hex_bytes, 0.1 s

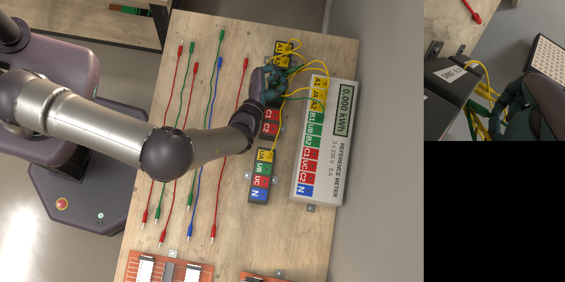R 174 1329 445, 89 20 41, -43 7 90, 0, tips 18 41 106, 19 53 108, 6 44 66, -10 40 59, -21 41 54. Base. Camera 1435, -1 98 20, 100 2 0

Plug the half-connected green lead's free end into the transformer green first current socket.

826805800800800800FF780080D7F38007F37F3800800800800800800800800800800800800
